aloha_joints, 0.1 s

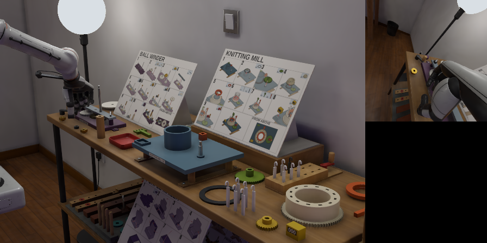R joints -9 -5 124 27 47 -80, 506 182 34, -1 0 -100, 61 79 0, 14, tips 24 42 155, 24 92 156, 9 62 105, -14 56 92, -30 56 84. Torso joints 289. Base. Camera -294 -1748 638, 54 79 -30, 82 -57 -2
[-0.165, -0.092, 2.156, 0.474, 0.812, -1.405, 0.10, 0.024, 0.042, 0.155, 0.024, 0.092, 0.156, 0.009, 0.062, 0.105, -0.014, 0.056, 0.092, -0.030, 0.056, 0.084, 0.289, 0.000, 0.000, 0.000]

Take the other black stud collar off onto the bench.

[-0.292, -0.076, 2.079, 0.362, 0.752, -1.116, 0.10, 0.024, 0.041, 0.155, 0.024, 0.092, 0.156, 0.009, 0.062, 0.105, -0.014, 0.057, 0.094, -0.030, 0.055, 0.085, 0.289, 0.000, 0.000, 0.000]
